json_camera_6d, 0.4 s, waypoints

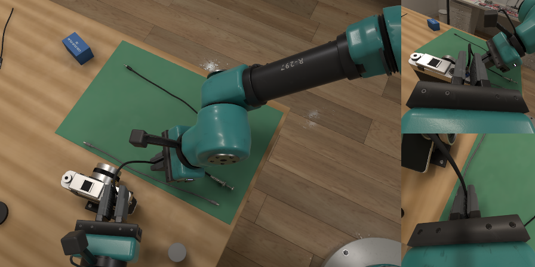R -78 60 694, -60 29 74, -12 -95 28, 3. L -140 102 582, 7 -90 44, 100 7 -2, 12. Camera 712, 0 -38 -93
{"right": {"position": [-0.078, 0.060, 0.694], "rotation": [-0.787, -0.077, -0.612, -0.123, -0.953, 0.277], "gripper": 0.003}, "left": {"position": [-0.140, 0.102, 0.582], "rotation": [0.011, -0.439, -0.899, 0.997, 0.069, -0.021], "gripper": 0.012}}

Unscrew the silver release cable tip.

{"right": {"position": [-0.078, 0.060, 0.694], "rotation": [-0.787, -0.077, -0.612, -0.123, -0.953, 0.277], "gripper": 0.000}, "left": {"position": [-0.140, 0.103, 0.582], "rotation": [0.013, -0.437, -0.899, 0.994, 0.101, -0.035], "gripper": 0.000}}
